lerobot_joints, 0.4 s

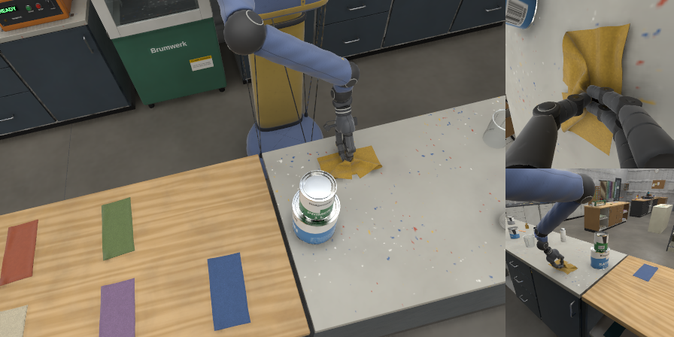R joints 89 6 -127 101 -55 -39 3, 755 69 29, 53 0 -85, -85 1 -53, 0, tips 0 -9 177, 15 4 178, -15 4 178. Torso joints 931. Camera 1514 -382 1210, -56 5 -83, 22 97 -9
{"j1.pos": 89.3, "j2.pos": 6.4, "j3.pos": -127.3, "j4.pos": 100.8, "j5.pos": -55.0, "j6.pos": -39.2, "j7.pos": 3.3, "grip.pos": 0, "thumb_x.pos": 0.0, "thumb_y.pos": -8.9, "thumb_z.pos": 176.9, "index_x.pos": 15.2, "index_y.pos": 4.0, "index_z.pos": 178.2, "middle_x.pos": -15.2, "middle_y.pos": 4.4, "middle_z.pos": 178.4, "t1.pos": 930.9}

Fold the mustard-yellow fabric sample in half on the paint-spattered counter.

{"j1.pos": 89.7, "j2.pos": 6.5, "j3.pos": -126.9, "j4.pos": 101.2, "j5.pos": -55.5, "j6.pos": -39.0, "j7.pos": 3.6, "grip.pos": 22, "thumb_x.pos": 0.0, "thumb_y.pos": -30.1, "thumb_z.pos": 176.6, "index_x.pos": 15.2, "index_y.pos": 29.7, "index_z.pos": 178.0, "middle_x.pos": -15.2, "middle_y.pos": 28.9, "middle_z.pos": 178.2, "t1.pos": 930.9}
